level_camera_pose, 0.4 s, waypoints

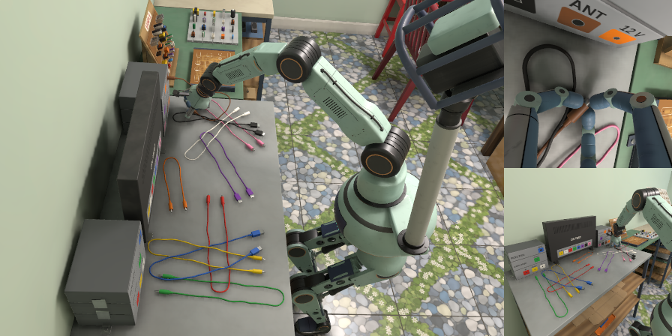R -132 1117 1333, -35 87 36, 31 -25 92, 11, tips 0 -15 132, 10 6 132, -11 7 132. Base. Camera 1123, 7 73 68, 100 -9 0
R467779583465587536531475592011t500500500i500500500m500500500 B500500500

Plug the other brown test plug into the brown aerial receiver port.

R467779583465586536531475592000t500506496i493496494m509494494
